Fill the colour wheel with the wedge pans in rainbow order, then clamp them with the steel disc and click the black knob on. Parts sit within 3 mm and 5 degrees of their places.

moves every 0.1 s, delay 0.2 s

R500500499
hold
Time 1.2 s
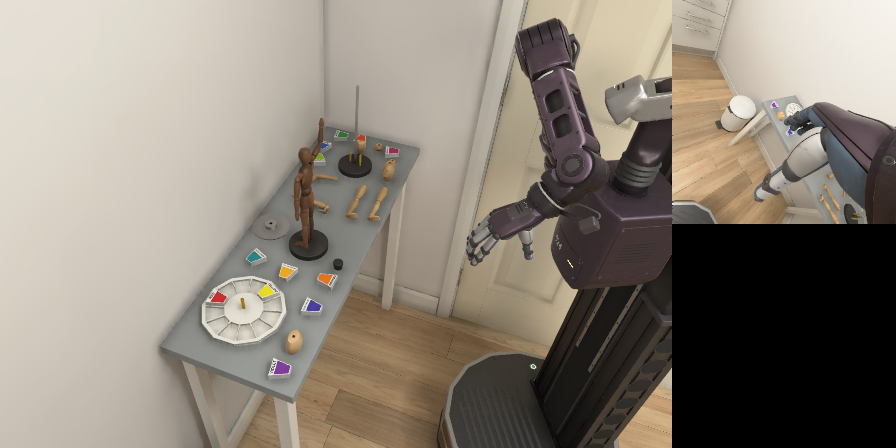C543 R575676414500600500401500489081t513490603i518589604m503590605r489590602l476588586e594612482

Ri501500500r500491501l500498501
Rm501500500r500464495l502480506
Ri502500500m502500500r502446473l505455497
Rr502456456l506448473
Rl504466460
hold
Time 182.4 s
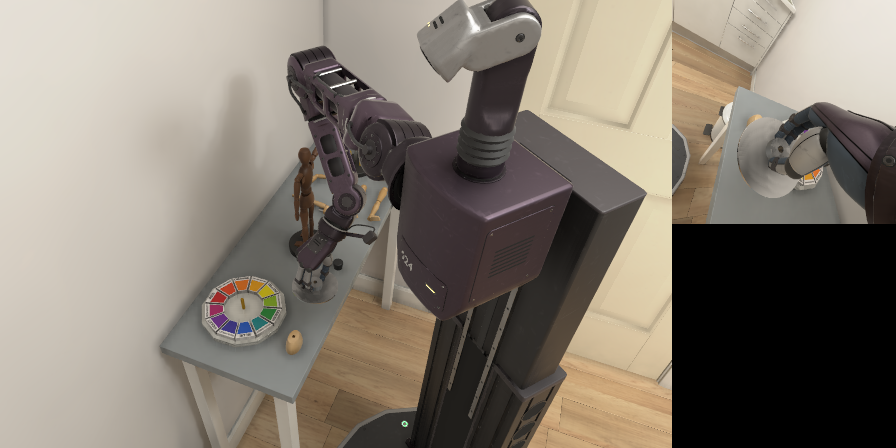C543 R489728443497600499423497436023t512522604i520557605m505558605r492536547l482535543e490630492

R459511501502504499500
R455512501502505500500
R454513502502505500500
R455513502502505500500
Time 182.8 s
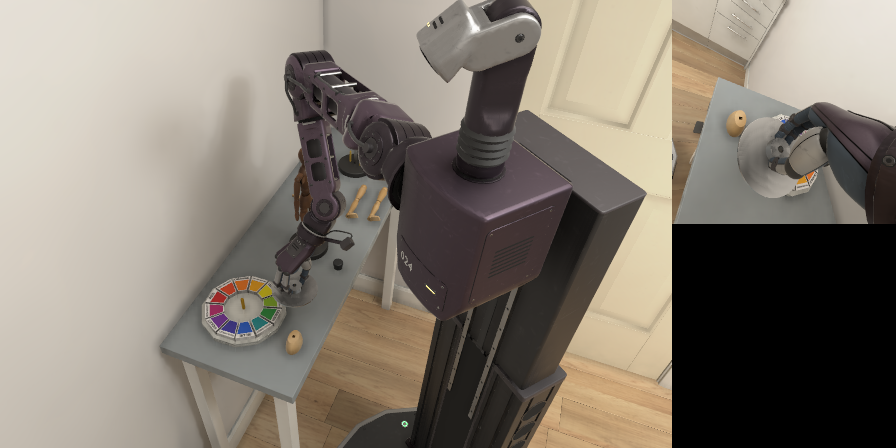C543 R475733443498600501420499441023t512522604i520556605m505558605r492536547l482535543e488632491

R456513502501505500500
R460512502501504501500
R466512503501503501500
R474510503501502501500t503523492i498487496
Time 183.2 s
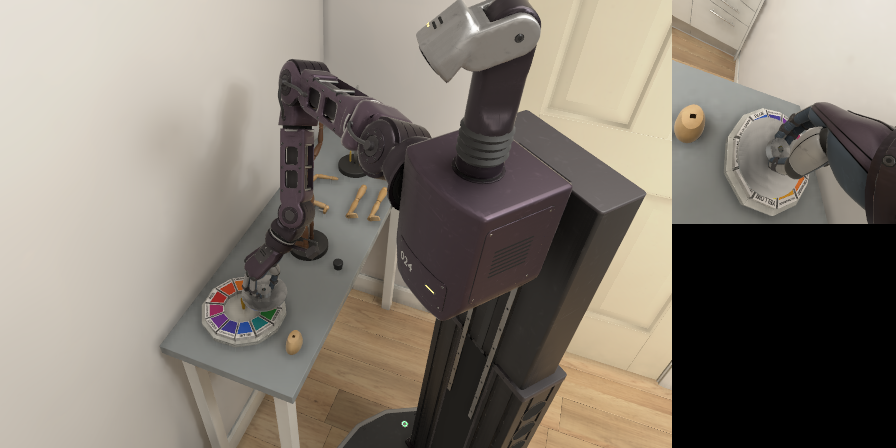C543 R458738444498600503416500446023t512522604i520557605m505558605r492536547l482535543e485637488

R482508502501502500500
R491504501
hold
hold
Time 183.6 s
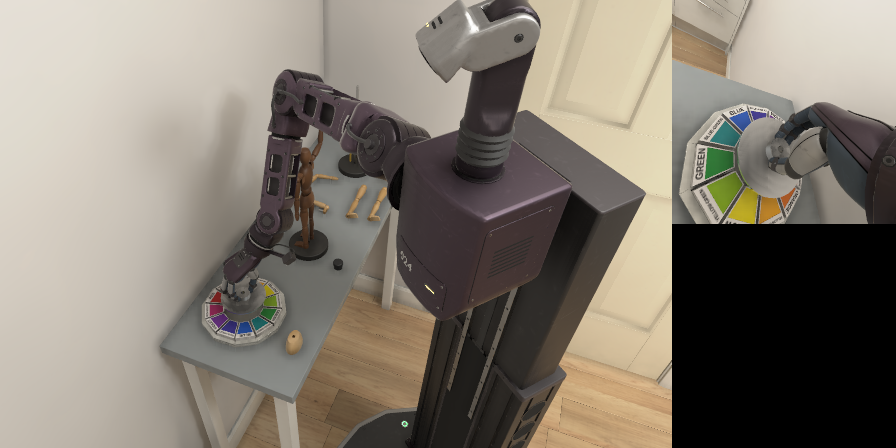C543 R448742446498600504414500449023t512522604i520556605m505558605r492536547l482535543e483640487

hold
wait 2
R501499500
hold
hold
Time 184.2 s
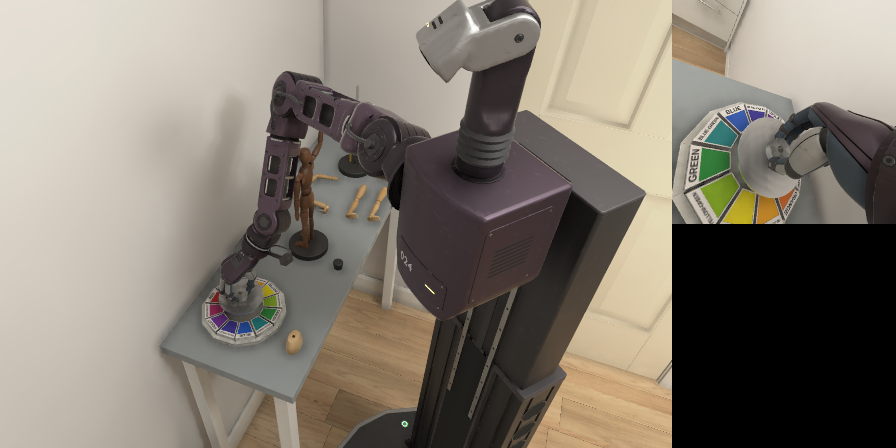C543 R448742446498600504414500449023t512522604i520556605m505557605r492536547l482535543e483640487

R501499499
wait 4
R500501498
R500503497
R501505497
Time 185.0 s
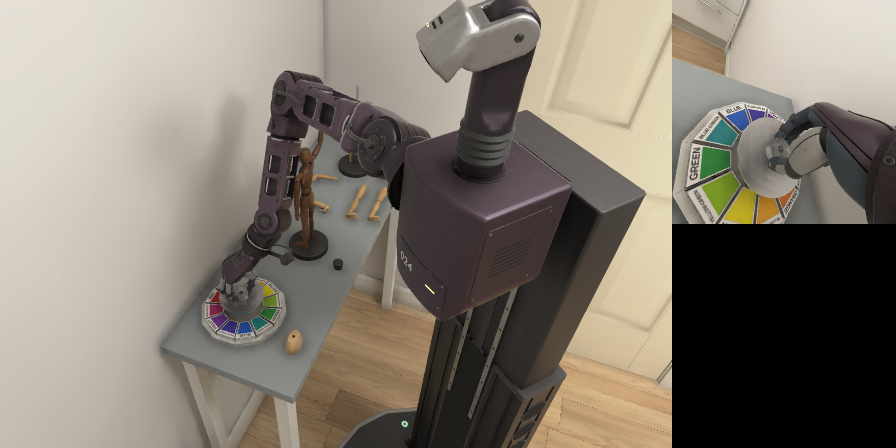C543 R448742446498600504414500449023t512522604i520556605m505557605r492536547l482535543e483640487

R501506498
R501506499
R500506499
R500506499
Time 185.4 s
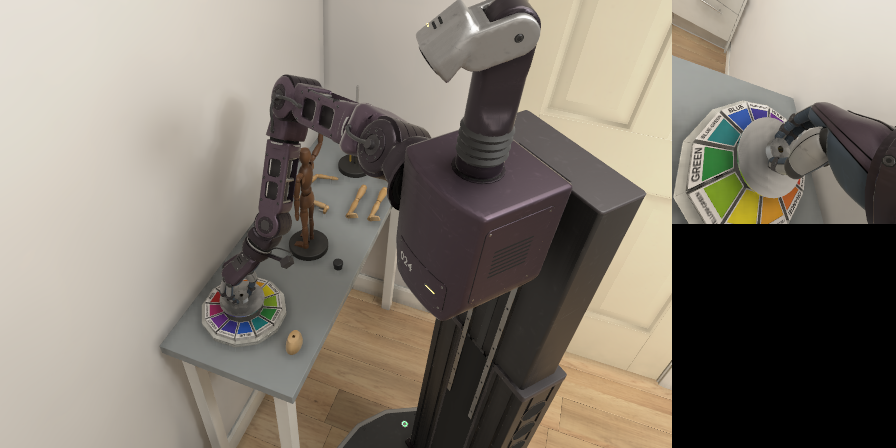C543 R448745446498600504414500449023t512522604i520556605m505557605r492536547l482535543e482642486

R500506499
R500505498
R500505498
R500505499
